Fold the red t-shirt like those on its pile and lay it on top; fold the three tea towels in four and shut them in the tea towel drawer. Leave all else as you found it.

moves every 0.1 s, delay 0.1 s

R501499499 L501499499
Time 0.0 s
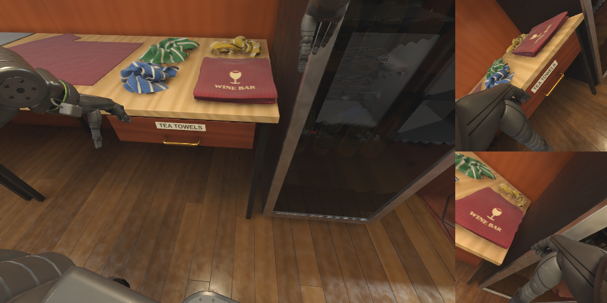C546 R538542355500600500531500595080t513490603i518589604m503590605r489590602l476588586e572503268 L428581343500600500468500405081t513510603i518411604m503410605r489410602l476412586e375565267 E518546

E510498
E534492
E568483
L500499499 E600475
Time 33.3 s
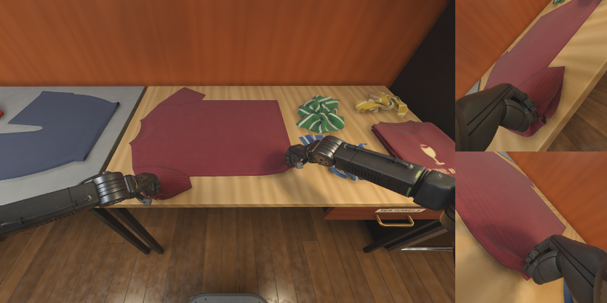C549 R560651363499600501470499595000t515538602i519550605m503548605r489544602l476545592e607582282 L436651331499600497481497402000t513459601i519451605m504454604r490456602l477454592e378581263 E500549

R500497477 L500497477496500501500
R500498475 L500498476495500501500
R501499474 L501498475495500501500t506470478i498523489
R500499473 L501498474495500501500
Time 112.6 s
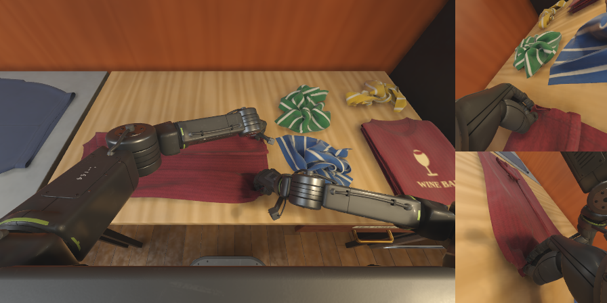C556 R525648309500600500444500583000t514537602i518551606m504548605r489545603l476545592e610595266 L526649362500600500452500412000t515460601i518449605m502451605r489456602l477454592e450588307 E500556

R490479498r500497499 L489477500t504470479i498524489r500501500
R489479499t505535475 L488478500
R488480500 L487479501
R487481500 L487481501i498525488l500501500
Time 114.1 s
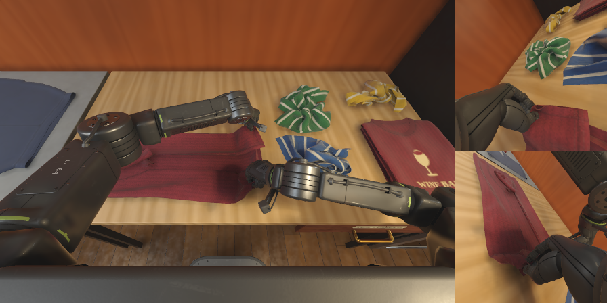C556 R518636309500600500444500583000t514537603i518551606m502548605r489545603l477544592e605596273 L519636363500600500452500412000t516460601i518448606m506451606r489457602l477455592e440583309 E500556

R493483498e495495511 L492482500500500498500e489490502
R489475497e492490520 L487475501500500497500e483487502
R484469497e488484530 L482468501500500495500e477485502
R480465497499500500500e484477538 L478464502500500495500
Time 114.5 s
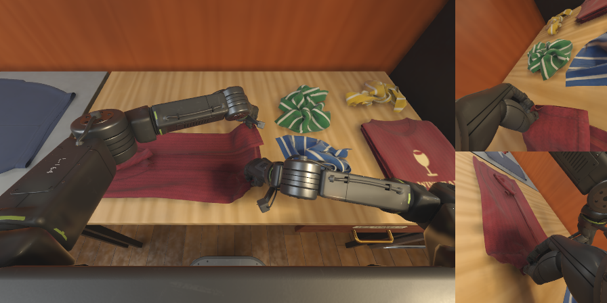C556 R516632309500600500444500583000t514537603i518551606m502548605r489545603l477544592e604595276 L517632363502600500452501412000t516460601i518448606m506451606r489457602l477455592e437581310 E500556

R476464497e481467545 L475463502500500494500
R474465498e478455549 L473464502500500494500
R473467498e474448548 L471467502500500493500
R471470499e470446545 L469469502500501492500
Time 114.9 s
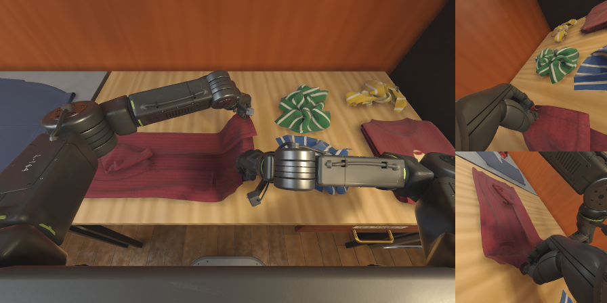C556 R510621308499600500444500583000t514537603i518551606m502548605r489545603l477544592e598586289 L510621364508600500452504412000t516460601i518448606m506451606r489457602l477455592e427576309 E500556

R469472499e466447540 L466472502500501491500
R466475499e462452535 L464475502500500491500
R466478499e461460528 L464478502500500492500
R468481498e463468522 L467482502500500493500
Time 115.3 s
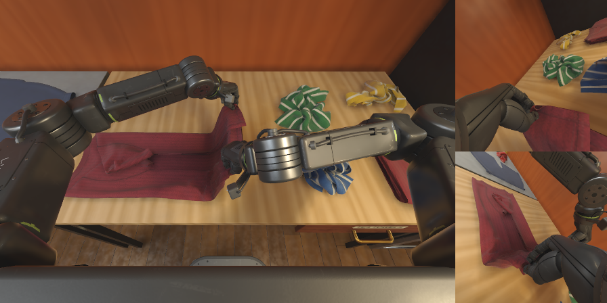C556 R500612308500600500444500583000t514537603i518551606m502548605r489545603l477544592e588569303 L500612365517599500452508413000t516460601i518448606m506451606r489457602l477455592e416573306 E500556

R475486498e470474515 L474487501500500494500
R482491498e478480510 L481491501
R490495499
hold
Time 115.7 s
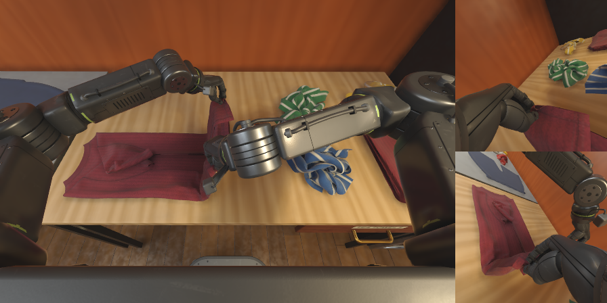C556 R491607308500600499444501583000t514537603i518551606m502548605r489545603l477544592e578560309 L491607366524597500453512412000t516460601i518448606m506451606r489457602l477455592e408572302 E500556

hold
L500499499
hold
hold
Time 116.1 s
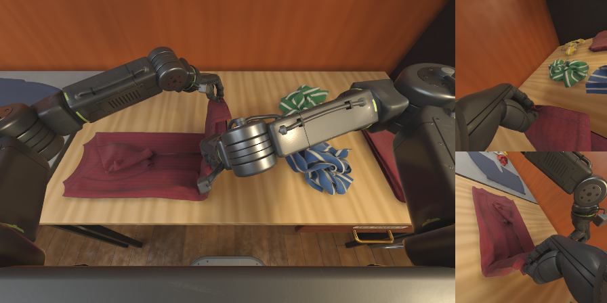C556 R490606308500600499444500583000t514537603i518551606m502548605r489545603l477544592e577558310 L490606366524597500453512412000t516460601i518448606m506451606r489457602l477455592e407572302 E500556

hold
hold
R501500499 L501500499
hold
hold
R501499499
L501499499
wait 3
B500501500
B500507500
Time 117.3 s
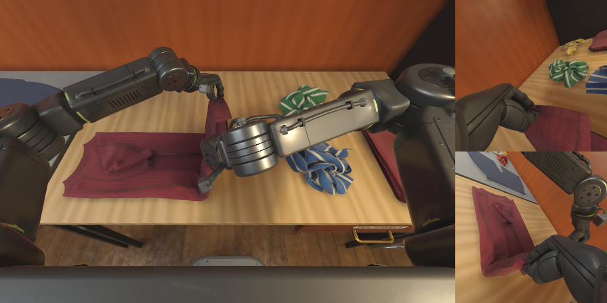C556 R490606308500600499444500583000t514537603i518551606m502548605r489545603l477544592e577559309 L490606366524597500453512412000t516460601i518448606m506451606r489457602l477455592e407572302 E500556

B500516500
B500526500
L495500499500500499500 B500536500
B501544500
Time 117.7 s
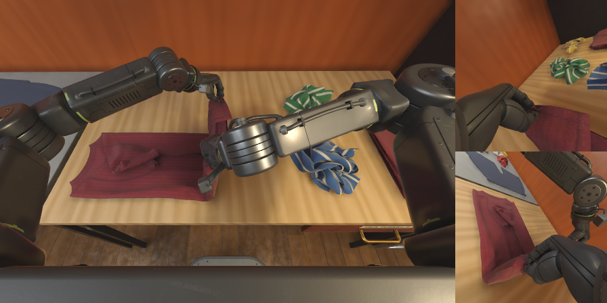C556 R490606308499600499444500583000t514537603i518551606m502548605r489545603l477544592e577559309 L490606366524597500453512412000t516460601i518448606m506451606r489457602l477455592e408572302 E500556

B501550500
L500499499 B500555499
B500560499
B500564500
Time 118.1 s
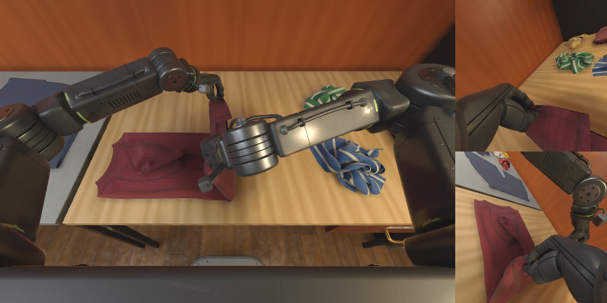C556 R490606308500600499444500583000t514537603i518551606m502548605r489545603l477544592e580558309 L490607366525597500453512412000t516460601i518448606m506451606r489457602l477455592e410572301 E500556

B501565500
B501565500
R500500499 B500564500
B500561500
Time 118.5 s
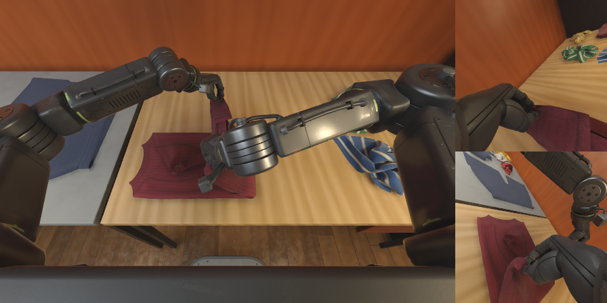C556 R490607308500600499444500583000t514537603i518551606m502548605r489545603l477544592e581559309 L491606366525597500453512412000t516460601i518448606m506451606r489457602l477455592e411572302 E500556

L501499498 B501556499
B501551500
B500544500
B500536500
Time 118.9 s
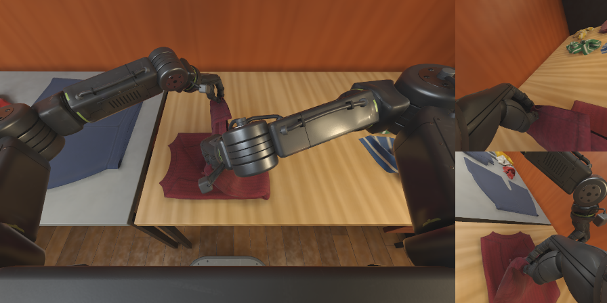C556 R491607308500600499444501583000t514537603i518551606m502548605r489545603l477544592e580559309 L491607366525597500453512412000t516460601i518448606m506451606r489457602l477455592e410572302 E500556

B500528500
B500519500
B500509500
hold
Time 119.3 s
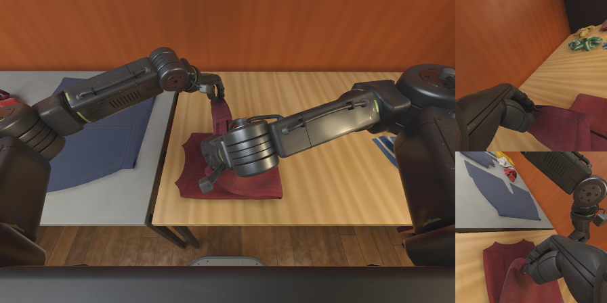C556 R491607308500600499444501583000t514537603i518551606m502548605r489545603l477544592e579559309 L491607366525597500453512412000t516460601i518448606m506451606r489457602l477455592e409572302 E500556

hold
hold
hold
hold
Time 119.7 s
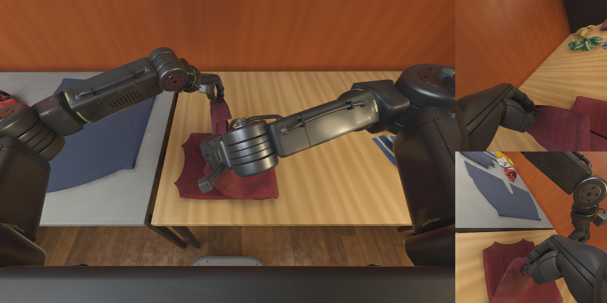C556 R490607308500600499444500583000t514537603i518551606m502548605r489545603l477544592e576559309 L490606366525597500453512412000t516460601i518448606m506451606r489457602l477455592e407572302 E500556

hold
hold
hold
hold
